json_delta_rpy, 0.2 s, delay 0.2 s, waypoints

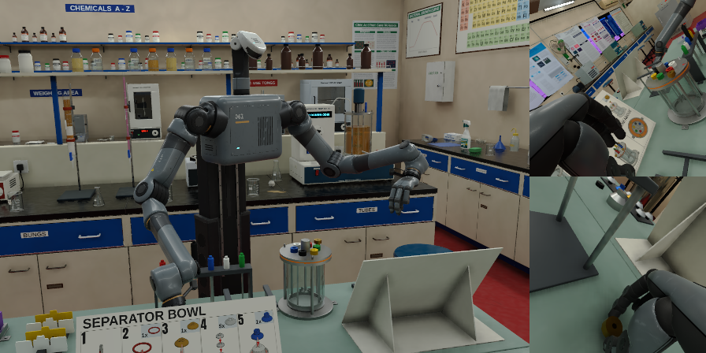R 484 -475 17, 0 0 -100, 100 6 0, 9, tips 16 28 123, 25 64 125, 6 44 68, -13 41 60. L 510 341 281, 12 -33 -94, -31 88 -35, 33, tips 17 -22 123, 26 -71 124, 6 -71 124, -13 -40 67. Base. Camera 1495 -996 730, -78 59 -20, 61 79 -2

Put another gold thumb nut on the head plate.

{"right": {"position": {"x": 0.3, "y": 1.2, "z": 36.9}, "rotation": {"roll": 0.5, "pitch": 0.0, "yaw": 0.0}, "grip": 0.00, "thumb": {"thumb_x": 2.6, "thumb_y": 12.1, "thumb_z": -2.9}, "index": {"index_x": -1.0, "index_y": -11.4, "index_z": -3.5}, "middle": {"middle_x": 0.0, "middle_y": 0.0, "middle_z": -4.0}, "ring": {"ring_x": 0.0, "ring_y": 1.0, "ring_z": -2.6}}, "left": {"position": {"x": 0.4, "y": -0.3, "z": -0.3}, "rotation": {"roll": 0.1, "pitch": 0.1, "yaw": 0.1}, "thumb": {"thumb_x": -0.9, "thumb_y": -0.2, "thumb_z": 0.0}, "index": {"index_x": -0.4, "index_y": 0.7, "index_z": -0.1}, "middle": {"middle_x": 0.0, "middle_y": 0.1, "middle_z": 0.0}, "ring": {"ring_x": -0.2, "ring_y": 0.1, "ring_z": -0.5}}}
